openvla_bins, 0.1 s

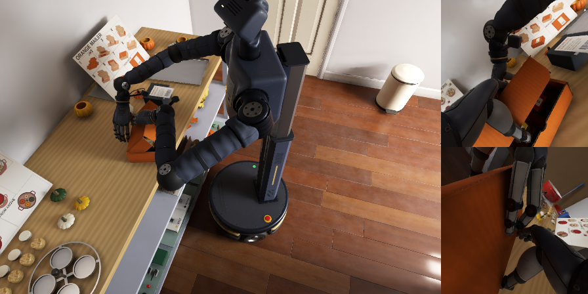R -441 -80 1356, -6 59 81, -2 81 -59, 96, tips 16 -10 123, 21 104 124, 3 107 125, -13 107 122, -28 105 102. L -330 -97 1292, -15 50 85, 87 48 -12, 96, tips 15 11 123, 21 -109 123, 4 -106 125, -12 -107 122, -28 -105 102. Base. Camera 1951, -3 -59 -81

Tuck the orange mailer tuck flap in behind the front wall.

128 128 128 128 128 128 255 128 128 128 127 126 128 128 128 128 128 128 128 128 128 128 126 128 128 128 128 128 236 128 128 128 128 128 128 128 128 128 128 128 128 128 128 128 128 128 128
